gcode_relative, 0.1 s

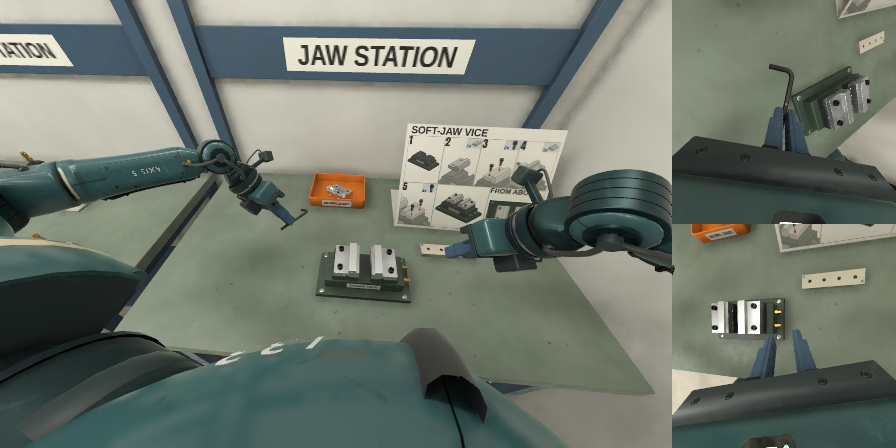R 415 -99 193, 34 33 -88, 46 -87 -15, 24. L 440 280 124, 22 -48 -85, -34 -86 39, 6. Base. Head 20 46. Camera 105 28 522, 65 24 -72, 35 -94 0

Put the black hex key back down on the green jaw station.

T1 G91 G1 X-0.8 Y-13.4 Z-3.3 A-4.9 B-1.7 C5.2 S23.8
T2 G91 G1 X4.0 Y21.8 Z-6.7 A2.1 B-1.2 C0.2 S0.1
